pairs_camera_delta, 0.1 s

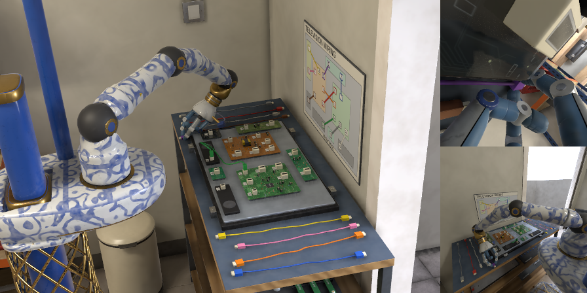R -119 -39 2228, -58 79 20, -75 -42 -51, 25, tips 0 28 102, 15 9 149, -14 8 148. Base. Camera 1053, -6 -87 -49

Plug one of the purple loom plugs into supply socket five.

position x=+0 y=+1 z=+0 grip=-16 thumb thumb_x=+0 thumb_y=+0 thumb_z=+0 index index_x=-8 index_y=-5 index_z=-1 middle middle_x=+8 middle_y=-5 middle_z=+0
